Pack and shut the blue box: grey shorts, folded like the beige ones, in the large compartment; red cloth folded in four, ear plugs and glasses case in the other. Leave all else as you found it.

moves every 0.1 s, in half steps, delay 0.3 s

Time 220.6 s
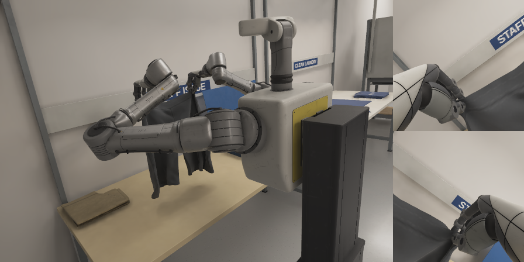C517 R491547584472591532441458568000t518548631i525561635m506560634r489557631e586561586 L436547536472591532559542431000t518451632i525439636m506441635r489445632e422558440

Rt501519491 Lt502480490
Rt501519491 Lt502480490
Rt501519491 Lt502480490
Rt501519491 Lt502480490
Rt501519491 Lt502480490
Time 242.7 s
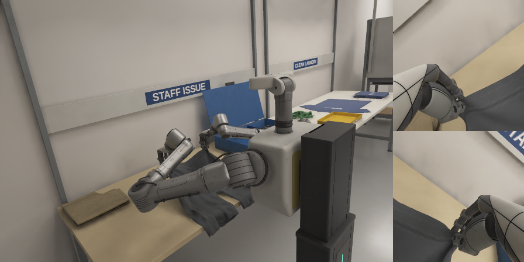C517 R499642620491599510435486575000t518548631i525562635m506560634r489557631e602630614 L445642572491599510565514425000t518451632i525439636m506441635r489445632e437627469

R450512561500500498500t501519491 L447510558t502480490
R453514555t501519491 L451512555500498500500t502480490e514486546
R456516552500500500500t501519491 L456516550498498500500t502480490
R461518547498500500500t501519491 L459518548500500500500t502480490
R465520543498500500500t501519491e460488491 L463520543500500500500t502480490
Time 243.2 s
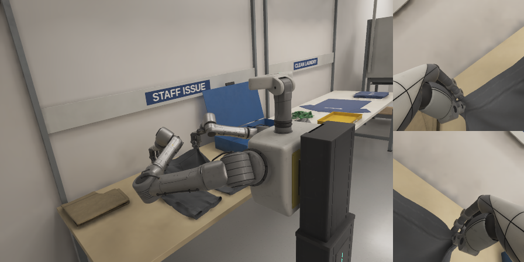C517 R485645637494600507434491575000t518549631i525562635m506560634r489557631e591627613 L430645589494600507565510425000t519451632i525439636m506441635r489445632e439624479

R470522538500500500500t501519491 L468522536500500498500t502480490
R475522531500500498500t501519491 L473522529t502480490
R480524526t501519491 L478524524500500500500t502480490
R483524519500500500500t501519491 L483526519498500500500t502480490
R486528515498500498500t501519491 L487528517498498498500t502480490
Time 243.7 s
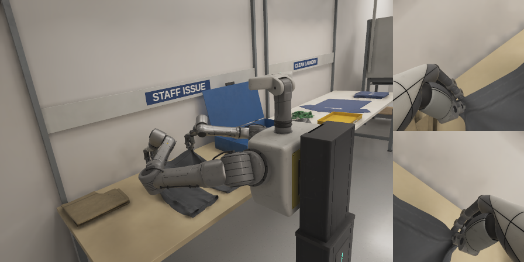C517 R475651648495600505434493575000t518549631i525562635m506560634r489557631e580624611 L420650600496600505565507425000t519451632i525439636m506441635r489445632e443621490

R490532510t501519491 L492532512498498498500t502480490
R493538507498500498500t501519491 L493538507498500498500t502480490
R497544507498500498500t501519491 L495542505498500498500t502480490
R497546505497502496500t501519491 L495544505498500498500t502480490
R497542505t501519491 L497542505498500498500t502480490
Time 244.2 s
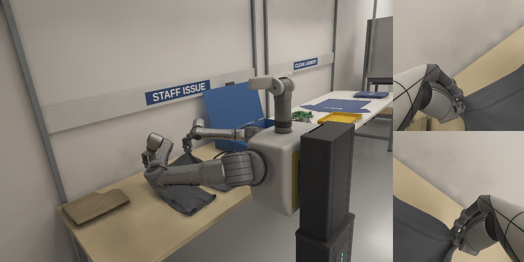C517 R470658653497600503434496575000t518549631i525562635m506560634r489557631e574624608 L415658605498600503566504425000t519451632i525439636m506441635r489445632e448622497

R495538505500500498500t501519491 L497540505t502480490
R497536505t501519491 L496536503500500498500t502480490
R496532503t501519491 L496532503t502480490
R496530503t501519491 L499530504t502480490
R499528504t501519491 L498530502t502480490
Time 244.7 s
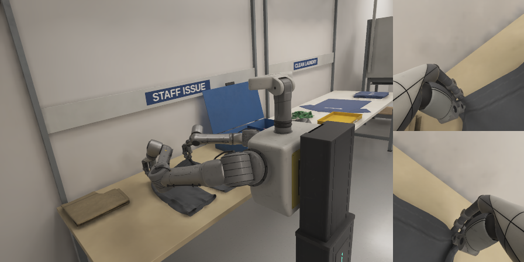C517 R469670655500600500434500575000t518549631i525562635m506560634r489557631e569627604 L414670607500600500566500425000t519451632i525439636m506441635r489445632e451626500

R498524502t501519491 L498526502t502480490
R500518500t501519491 L498518500t502480490
R500510498t501519491 L500508498t502480491
Rt501519491 L502502498t502480491
Rt501519491 Lt502480490
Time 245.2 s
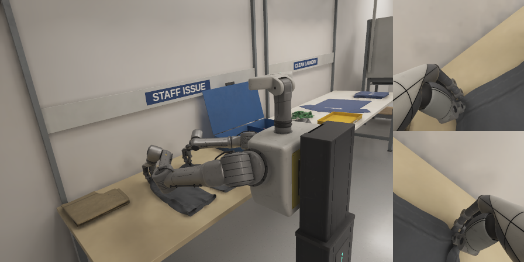C517 R468679657500600500434500575000t518549631i525562635m506560634r489557631e567630602 L412680609501600500566500425000t519451632i525439636m506441635r489445632e455629503

Rt501519491 Lt502480490r500501500
Rt501519491 L504498497t502480490i497518493
Rt501515493i498487495m500495498 Lt501482492i497516494r500500499
R504498499t501513495i498488496 Lt500492497i498510496m500504498r500497500
Rt500511496i498489496m500496499 Lt498506501i500501499m501498500r500492500
R502498500t499503499i498494498m500499500r500503500 L500498498t498510502i500499499m501496500r500492500
Rt498494502i499499500m500502501r500505500 Lt498512502r500494500
Rt498490503i500501500m500503501r500506500 L502496498
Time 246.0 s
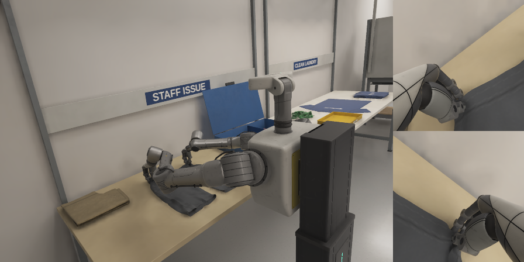C517 R467680657500600501434500575000t518548631i526562635m506560634r489557631e566631601 L412681609500600500566500425000t518451632i525439636m506441635r489445631e455629504

Rt498489502i500503500m500505500r500506500 Lt499505501i500497501m500497501r500497500
R502496498t498491501i500504500 L502496498r500497500
Rt499496500r500503500 Lt500501500
Rt500499500i500501500 Li500499500
Rt500499500i500502500m500503500r500503500 L502498498t500501500i500497500m500498500r500498500
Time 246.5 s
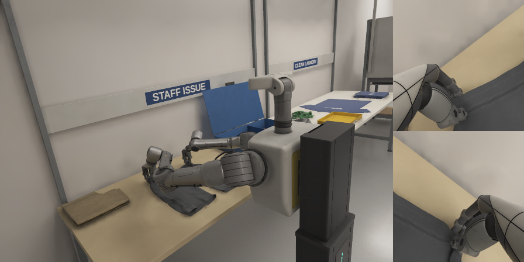C517 R467681658500600501434500575005t517541634i525562635m506562636r489562631e566631601 L412681609500600500566500425010t516463634i525438635m507437635r489437631e455629504

R502496500t500498500i500502500 L502496498t500502500m500497500r500497500
Rt500497500i500503500m500503500r500503500 L500496498
R502494500t499496500i500504500m500503500r500504500 L500496498t499504500i500496500m500496500r500496500
R502494500t500498500i500503500r500502500 L502494498t500502500i500498500m500498500r500499500
R502494500t499496500i500504500m500504500r500504500 L502494498t499504500i500495500m500496500r500496500e504488510
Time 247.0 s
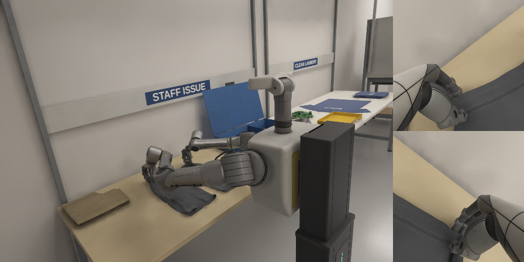C517 R467680658500600501434500575017t516534634i525567636m506567635r489568631e566630601 L412680609500600500566500425016t516465634i525433636m507433636r489433631e455629504

R502486498t500498500i500502500m500502500r500502500 L500486498t500501500i500499500m500499500r500499500
R500472498t499497500i500503500m500503500r500503500 L500470498t499504500i500496500m500496500r500496500
R500454500 L502454498t500502500i500499500m500499500r500499500
R502440500t500497500i500503500m500503500r500503500e493464509 L502440500t499504500i500497500m500496500r500496500
R502440500 L500440498t500501500i500499500m500499500r500499500
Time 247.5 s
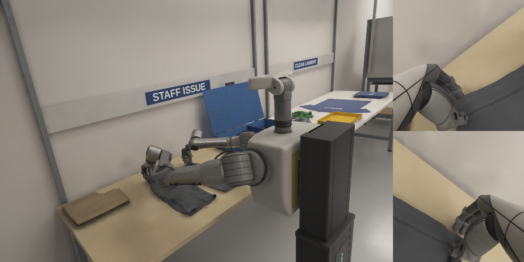C517 R467678658500600501434500575027t515529634i525572636m506572635r489573631e565630601 L411678609500600500566500425025t515470634i525429636m507429636r488428631e455627504

R502450500t500498500 L502450500t500502500i500498500m500497500r500497500
R502468498498500500500 L502468498
L502484498
R502494498 Lt500501500
L502498498
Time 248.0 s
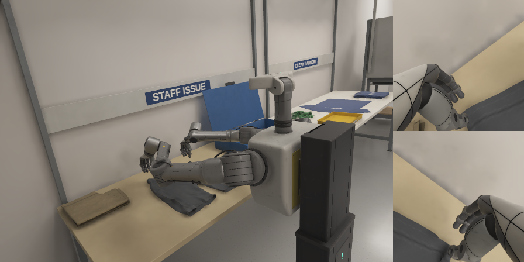C517 R467666659500600501434500575033t515526634i525575636m506575635r489576631e566623604 L411665610500600500566500425032t515473634i525425636m507425636r488424631e453621504

hold
R507488495 L505488491
R516474489500498500500 L509472480500502502500
R529454481500496500500 L515452469
R540434473500496500500 L521436456500504500500
R549422469500494500500 L523424447500506498500
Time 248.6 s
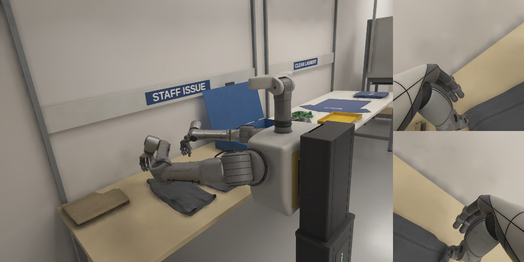C517 R467664659500600500434500575033t515526634i525576636m506575635r489576631e566622604 L411664610500600500566500425034t515474634i525425636m507424636r488423631e452620504

R551422467 L525422445500506498500
R553426465498494498500 L527426445498506498500e471472458
R553428465498494498500 L527430443498506498500e472472456
R555432464498494498500e544474519 L528432440498506498500e474474458
R556434462498494498500e542474517 L530434438498506498500
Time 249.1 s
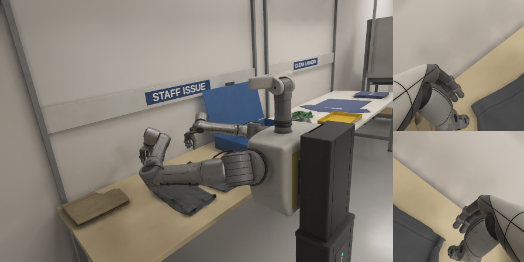C517 R477648652499600501431499573033t514526634i525576636m506575635r489576631e579620611 L416648599499600501563501422034t514474634i525425636m507424636r488423631e443618491

R558438460498494498500e543476515 L530436436498506498500
R558440460498494498500 L532440436498506498500
R560442459498494498500 L534444435498506498500
R562444457498494498500 L533444433500506498500
R563446455498494498500 L535444431500506498500
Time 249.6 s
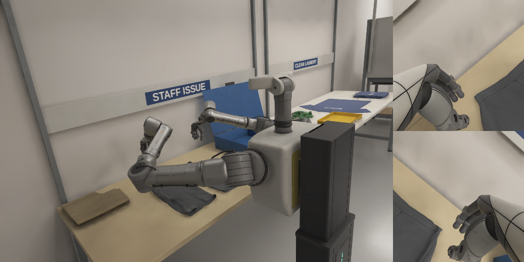C517 R491630643499600501428499569033t514526634i525576636m506575635r489576631e593614617 L423630583499600501559501419034t514474634i525425636m507424636r488423631e436611478

R563446455498492498500 L537446431498508498500
R565446452498492498500 L536446429498508498500
R565448452498494498500 L536448429498506498500
R566450450500494498500 L538450426498506498500
R568452450500494498500 L542452426498506498500
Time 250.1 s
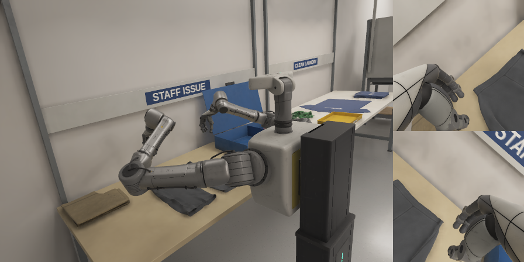C517 R507616632499600501424499565033t514526634i525576636m506575635r489576631e606609619 L432616566499600501554502416034t514474634i525425636m507424636r488423631e432606465

R570454449498494498500e559454500 L542454424497506496500
R570456447498494498500e571442498 L543458422498506498500
R574458445498494498500e566450493 L545460419500506498500
R573462443498494498500 L545460419500506498500
R566466448498494498500 L540466428498506498500
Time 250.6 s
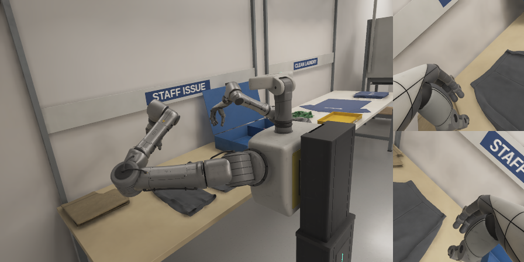C517 R525604619499600501420499560033t514526634i525576636m506575635r489576631e619601620 L442604547499600501549501413034t514474634i525425636m507424636r488423631e430600452

R552474461498494498500 L533476444498506498500
R532484476 L520486464
R514494487 L507492485
hold
hold
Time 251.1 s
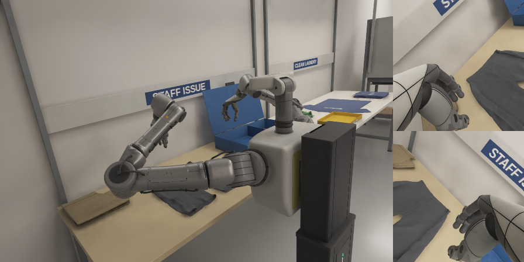C517 R542595606500600501417499556033t514526634i525576636m506575635r489576631e635592618 L453595528499600501545502411034t514474634i525425636m507424636r488423631e430593438

hold
L503498495 B496500500
B485500500
B470500500
B456501499
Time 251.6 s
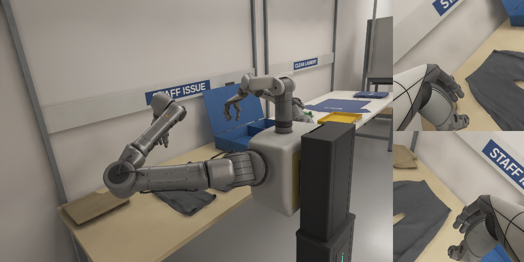C517 R544595605500600500417500556033t514526634i525576636m506575635r489576631e636591617 L453595526500600500544500410034t514474634i525425636m507424636r488423631e430592437

R510492490 B447501499
L505496493500500500500 B443501499
B445500500
L497502507 B452500500
B465500500
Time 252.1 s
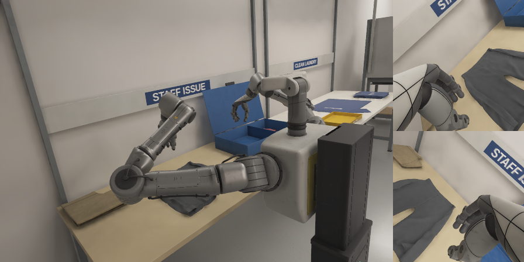C517 R553595594500600500417500556033t514526634i525576636m506575635r489576631e648590604 L463595516500600500544500410034t514474634i525425636m507424636r488423631e441592423

B480501499
hold
hold
hold
hold
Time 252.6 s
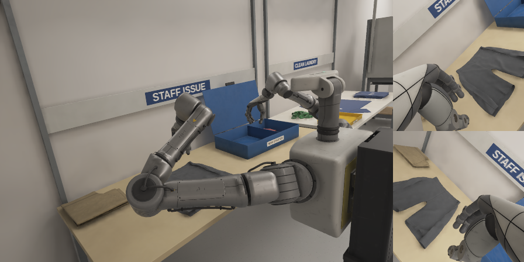C517 R571594575500600500417500556033t514526634i525576636m506575635r489576631e662591588 L480594496500600500544500410034t514474634i525425636m507424636r488423631e455592408

hold
hold
hold
hold
hold
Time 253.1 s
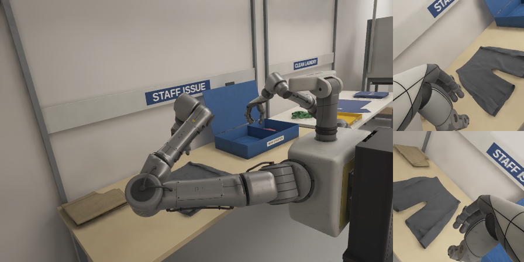C517 R570595576500600500417500556033t514526634i525576636m506575635r489576631e663591587 L479595497500600500544500410034t514474634i525425636m507424636r488423631e455592408

hold
R496510503500494500500 L499510504500506500500
R487524508500486500500t500499500i500501500m500501500r500501500 L494524515498514500500t500501500i500499500
R476540516500476498500 L488540526498524500500
R469552522500470498500 L486550535498530500500
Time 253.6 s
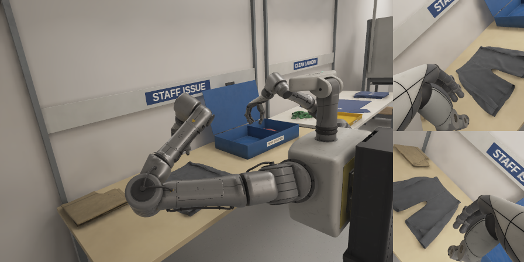C517 R570595576500600500417500556033t514526634i525576636m506575635r489576631e662591587 L479595497500600500544500410034t514474634i525425636m507424636r488423631e455592408

R467558522500468498500t500499500m500501500 L486558535498532500500t500501500i500499500m500499500r500499500
R469560520500466498500i500501500r500501500 L488558535498532500500
R470560517500466498500 L489560532498534500500
R470560517500468498500t500499500m500501500r500501500 L492560534498534500500
R470560517500468498500 L490562534498532498500t500501500i500499500m499499500r500499500
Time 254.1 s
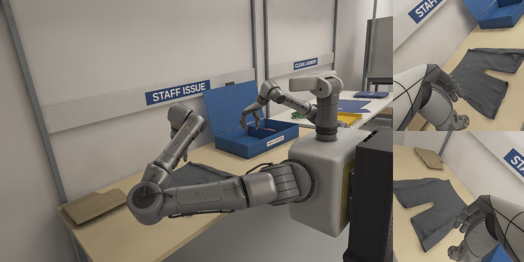C517 R563606580502600500407502537035t514525634i525576636m506576635r489577631e660600588 L476606504500600498524498403035t514475634i525424636m507424636r488423631e455601410

R470562515500466498500t500499500i500501500m500501500r500501500 L492562534498532498500
R470562515500466498500t500499500 L493564532498532500500t500501500
R472562513502468498500t500499500m500501500r500501500 L493562532500532500500
R471564511500468498500t500499500 L493562532500532500500t500501500i500499500m500499500r500499500
R471566511500468498500t500499500i500501500m500501500r500501500 L495566531498532500500
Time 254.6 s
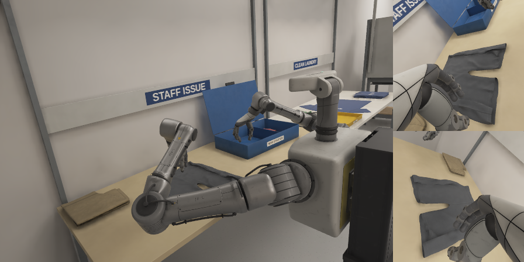C517 R555622585505600500400505506037t514524634i525578636m506578635r488578631e655611588 L473622514500600495493495400038t514476634i525423636m506422636r488422631e456613416

R472568513502468498500t500499500 L498568535496534503500t500501500i500499500r500499500
R469572511504468497500t500499500i500501500m500501500r500501500 L498572537496534503500
R467576510504468497500t500499500i500501500 L501576538498532502500t500502500i500499500m500499500r500499500
R465578508502466498500t500499500m500501500r500501500 L501578538498532502500t500501500
R468576505502466498500t500499500i500501500m500501500 L502576536499532504500t500502500i500498500m500499500r500499500
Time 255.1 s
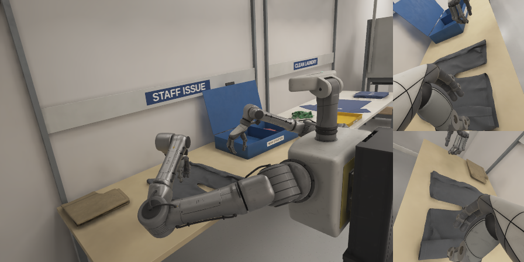C517 R548638589507600501403507479040t514523634i525579636m506579635r488580631e647620588 L471638522498600493466493406039t514477634i525422636m506421636r488421631e458622424

R472574505504468497500t500499500r500501500 L504574534497532505500t500501500i500500499
R478566504503468495500t500498500i500501500m500501500 L504568526497532505500t500501500i500499500m500499500r500499500
R484558503503470495500 L503558518498532502500t500501500i500499500
R492548499504478497500t500499500 L503548508498522502500m500499499
R498542498502488500500 L502542502500510502500
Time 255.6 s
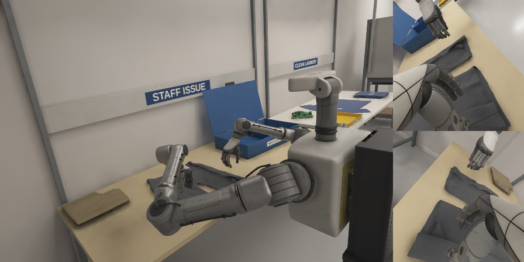C517 R538661592509599506415511448042t514522634i525580636m507580635r488581631e636628586 L471661533493599491437488423043t514479634i525420636m506420636r488420631e462629436

R502538498 L502536498
R502534498 L502534498
R502528498 L502530498500500500500
R502524500 L502524498
R502518500 L502516498
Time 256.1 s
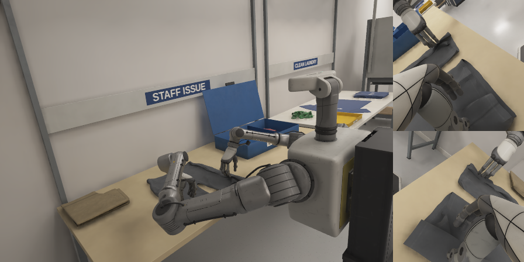C517 R536675593511599509426514434044t514520634i525581636m507581635r488581631e630633584 L471675536490599491425487435044t514479634i525419636m506419635r488419631e465634441

R502510498 L502510498
hold
hold
hold
hold
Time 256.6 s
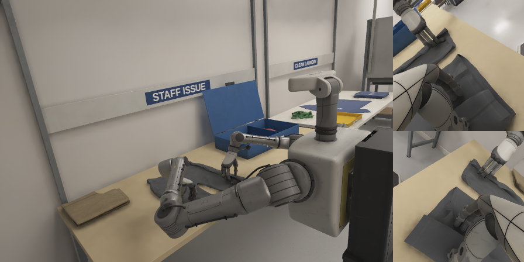C517 R536681593511599509426514435044t514520634i525581636m507581635r488581631e630636582 L471681536490599491425487435044t514479634i525419636m506419635r488419631e466637440

hold
L500498500
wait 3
R506498501 L497498494
R511498506 L492498489
R516498511 L485498484
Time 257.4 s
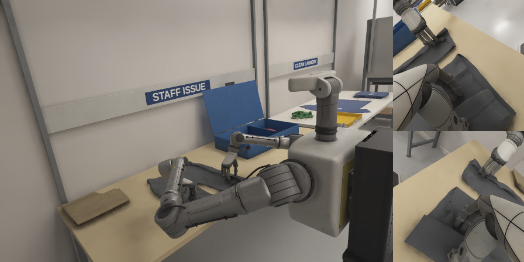C517 R536681593510599509426514435044t514520634i525581636m507581635r488581631e630636582 L471681536490599491425487435044t514479634i525419636m506419635r488419631e466637440

R521498515 L481498481
R523498516 L478498479
R523498516 L480498477
R523498516 L480498477
R523498516 L480498477
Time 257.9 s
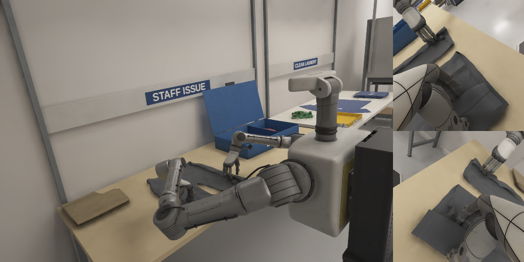C517 R539681596510599509426514435044t514520634i525581636m507581635r488581631e633636583 L467681533490599491425487435044t514479634i525419636m506419635r488419631e465636438

R523500516 L478498479
R523500514 L478498479
R523498516 L480498479
R523498516 L480498479
R518498513 L483498483
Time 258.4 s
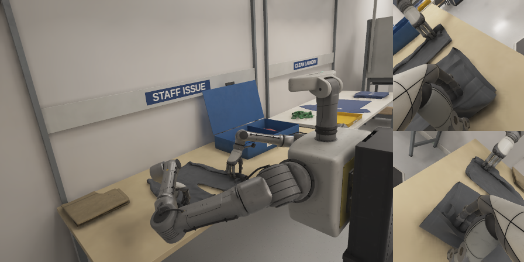C517 R545681600510599509426514435044t514520634i525581636m507581635r488581631e637635583 L461681527490599491425487435045t514479634i525419636m506419635r488419631e464636433

R514498508 L487498486
hold
R504500499
hold
R502498500
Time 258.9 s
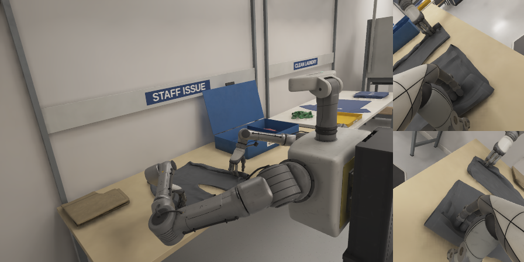C517 R549681604510599509425514435045t514520634i525581636m507581635r488581631e640634584 L457681523490599491426487435045t514479634i525419636m506419635r488419631e463635430

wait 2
Ri500499499
R502498498500500502500t500501500i500499500r500498500 Lt500498500i500502500m500502501r500502500
R499498496497500505500t500506499i500496499m500499499r500494500 L504500499504500497500t500495499i500504499m500501500r500505500
R499500496495500505500t500501500i500499500m500499500r500499500 L504500501507500493500t500498500i500502500r500501500
R499500496495500505500t500503500i500497500m500496500r500498500 L504500499507500493500t500498500i500502500m500503500r500502500
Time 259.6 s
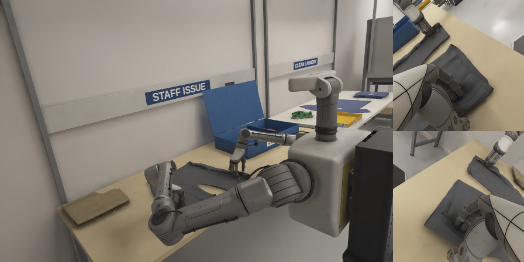C517 R549681604510599509425514435045t514520634i525581635m507581635r488581631e640634584 L457681523490599491425487435044t514479634i525419636m506419635r488419631e463635430

R497498496495500507500t500503500i500496500r500498500 L504500499507500493500t500496500i500502500m500502500r500504500
R497498496495500507500i500496500m500496500 L504500501507500493500t500499500i500501500m501500500r500501500
R499498496495500507500t501504500i500496500m500496500r500496500 L502500502505500493500t500498500i500504500m500502500r500503500
R499500496497500505500i500496500m500496500r500497500 L504500501503500495500t501497500i500505500m500505500r500503500
R499500496496500503500t500503500i500496500m500496500r500495500 L504500501504500497500t501496500i500505500r500505500
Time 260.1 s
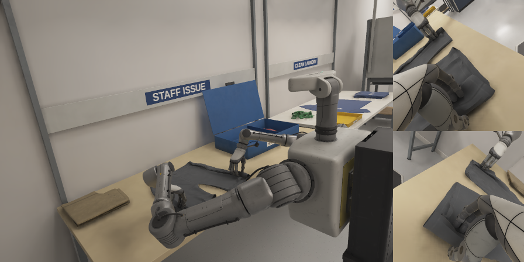C517 R549681603506600505425508434037t514524634i525578635m506578635r488577631e641635583 L458681524495600496425493434037t514475634i525423635m506422635r488423631e463636428

R499498494t501503500i500495500m500496500 L504498501t501496500i500504500m500505500r500504500
R499498496t500505499i500497499m500499500r500496500 L504498499t501496500i500505500m500505500r500504500
R497498496500500502500t501515496i499492498m500496499r500496500 L504498501m500505500
R497498496t502524492i499487496m500494498 L504500501t501497500i500504500m500505500r500504500
R499498496498500502500t502521493m500494498 L504500501500500498500t501497500i500503500m500504500
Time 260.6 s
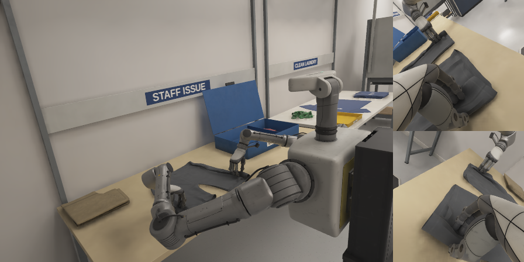C517 R548681602502600502425503434025t515530634i525572635m506571635r488571631e642636583 L458681525499600499425499434026t515470634i525429635m506428635r488429631e464638428

R499498496t500513496i499492498m500495499r500497500 L504498499t501496500i500504500m500505500r500505500
R499498496t499509497i499493498m500496499r500497500 L504498501502500500500t501496500
R499498496t500509497i499492498m500496500r500497500 L504498501t501496500i500504500m500504500r500504500
R499498496t500510496i499491497m500496499r500497500 L504498499t501496500
R499498496498500502500t500511496i499490497m500496499r500497500 L504498499t501496500i500505500m500505500r500505500
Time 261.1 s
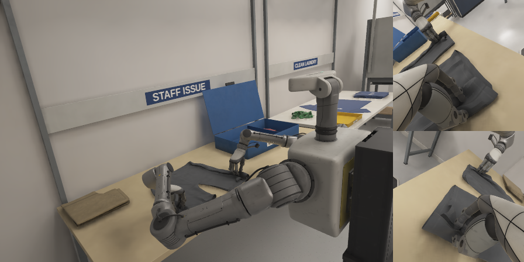C517 R547681602501600501425501434000t519548630i524563633m506565633r489566631e642637583 L459682525500600499425499434014t516465634i525436636m506436635r488435632e464638429

R499498496t500512496i498489497m500496499r500497500 L504498499t501496500i500506500m500505500r500506500
R499498496t500512495m500496499 L504498501t501496500i500506500m500505500r500506500
Rt500513495i498488496m499495499r500497500 L502498500t501496500i500506499m500505499r500506500
Rt501514494i499487495m499495498 Lt501496500i500506499m500505500r500506500
Rt501514494m500495498r500498500 Lt501495500m500505500
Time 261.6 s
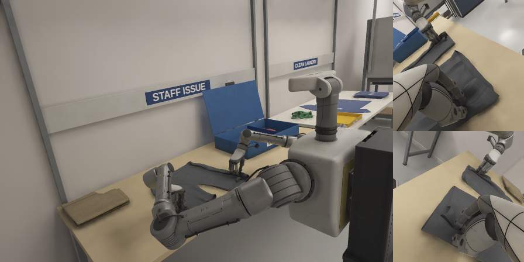C517 R547681601500600500425500434000t518548631i524563634m507562634r489561631e641637582 L460682526500600500425500434002t517459634i525442636m506442636r488442632e464638429

Rt501514494m500495498 Lt501494500m500505500
Rt501514494r500499500 Lt501489497i498506498m500504498
Rt501514493 L502496498502500498500t503478492i496512495m500508496
R502492500498500502500t501514493 L500490498t504469487i495517493m499511494
R502482502t501514494 L498482498502500498500t504469487i495517492
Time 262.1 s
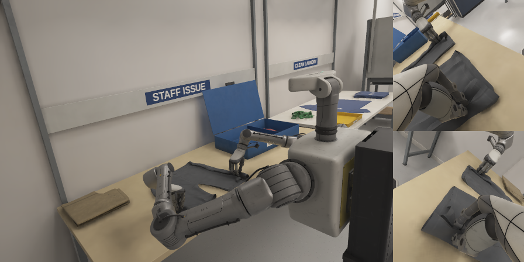C517 R546681601500600500425500434000t518548631i525562635m506561634r489559632e641637582 L460682526500600500425500434000t517459636i526446636m506446637r488449632e464638429

R503472504497500505500t501514494 L498472500504500497500t504470487i496518492
R503466506495500505500t501514494 L498464498505500495500t504470487
R503464508495500505500t501515494i497487495m500495498r500499500 L496462499505500493500t504471487
R503464508495500505500t501515494 L494462499505500493500t503474488i495512494
R505464507495500507500t501515494 L492464499505500493500t503474488
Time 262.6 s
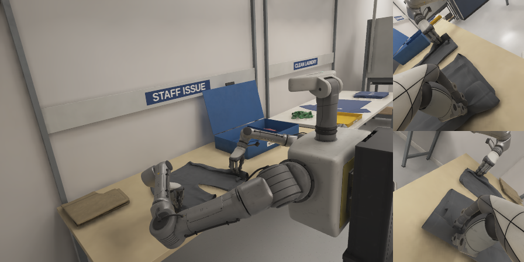C517 R546677602497600498425497434000t518548631i525562635m506561634r489558632e642636583 L460678526502600502425503434000t518454635i525450634m506447636r488449632e464637428

R506462509493500507500t501515493i498486495m500494498 L491462497507500493500t503474488
R506464509493500507500t501515493i498485495 L489462496507500493500t503474488
R506464511493500509500t501515493r500499500 L489464494507500493500t503474488
R508464511493500509500t501516493 L489464494507500493500t503474488i495514493
R508464513493500507500t501517492i498485494m500494497r500498500 L489464496507500491500t503474488
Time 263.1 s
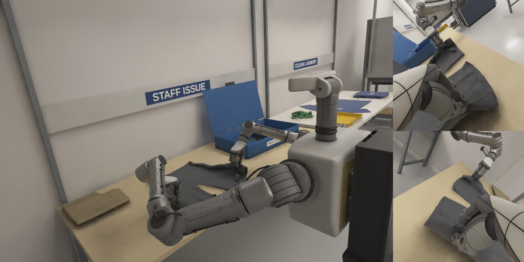C517 R547668604492599492425489434000t518549631i524563635m506560635r489558632e642633584 L458668526508599507425511435000t518454634i526448635m506447636r488449632e462634428

R508464513493500507500t501517492 L487464496507500491500t503474488i496516493
R508466513493500507500t501517492 L487468494507500493500t503474488
R508472511495500507500t501517492 L489472494507500495500t503474488i499518492
R505478507497500505500t501517492 L491480495503500495500t503474488
Rt501517492 L495488497502500498500t503474488
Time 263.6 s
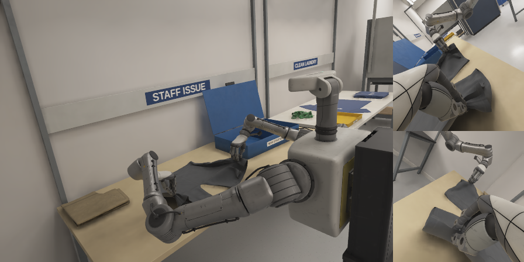C517 R548659608484598486427479435000t518548632i525562635m507560635r489556632e643630585 L454659526516598514427521435000t518454634i523446636m506447636r488449632e461632428

R502496500t501517492 Lt503474488
Rt501517492 Lt503474488
Rt501517492 Lt503474488
Rt501517492 Lt503474488
Rt501517492 Lt503474488
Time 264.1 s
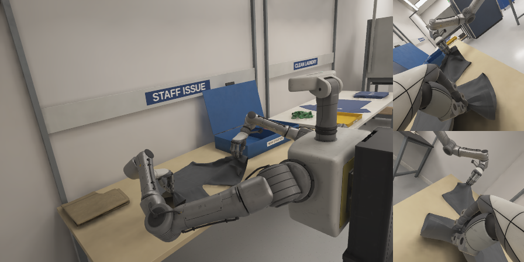C517 R549656609482597484427476436000t518548632i525562635m507560635r489556632e643629585 L453656525518597516427524436000t518454634i525447635m506447636r488449632e461630427

Rt501517492 Lt503474488
Rt501517492 Lt503474488
Rt501517492 Lt503474488
Rt501517492 Lt503474488
Rt501517492 Lt503474488
Rt501517492 Lt503474488
R504500499t501517492 L499500496t503474488
R506504501498500502500t501517492 L496506490502500498500t503474488
R511512502497500505500t501517492 L493512485504500497500t503474488
R514518502497500505500t501517492 L491518481503500495500t503474488
R516524501497500505500t501517492 L488522480503500495500t503474488
R517524503495500505500t501517492 L488526480505500495500t503474488
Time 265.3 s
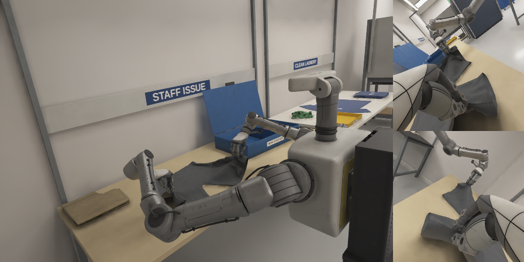C517 R549656609481597484427475436000t518548632i525562635m507560635r489556632e643630585 L452656524519597516427525436000t518454634i525447635m506447636r488449632e461631427

R517526503495500505500t501517492 L491526481505500495500t503474488
R517526503497500505500t501517492 L491526481503500495500t503474488
R515526504497500505500t501517492 L491526483503500495500t503474488
R515526504497500505500t501517492 L493526485503500495500t503474488
R514528502497500505500t501517492 L493528485504500497500t503474488
